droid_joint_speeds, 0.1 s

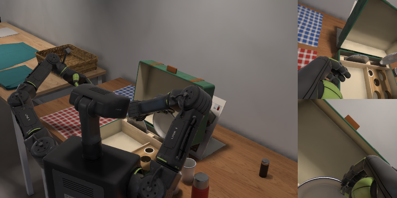R joints 138 10 -118 113 -121 89 -67, 516 -44 252, 57 -23 -79, 78 -15 61, 0, tips 16 43 124, 22 55 125, 4 54 125, -13 50 122, -28 52 109. L joints 114 61 -98 55 144 -96 20, 483 358 275, -44 -77 -46, -88 26 40, 50, tips 15 -14 124, 21 -79 126, 4 -80 125, -12 -80 122, -27 -82 109. Torso joints 287. Base. Camera -748 -580 1021, 80 39 -46, 45 -89 1

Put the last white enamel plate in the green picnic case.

[-0.01, -0.05, -0.02, -0.02, 0.01, 0.05, 0.01, 0.99, 0.000, 0.000, 0.000, 0.000, 0.000, 0.000, 0.000, 0.000, 0.000, 0.000, 0.000, 0.000, 0.000, 0.000, 0.000, 0.00, 0.00, 0.00, 0.00, 0.00, 0.00, 0.00, 0.47, 0.000, 0.000, 0.000, 0.000, 0.000, 0.000, 0.000, 0.000, 0.000, 0.000, 0.000, 0.000, 0.000, 0.000, 0.000, 0.000, 0.000, 0.000, 0.00]
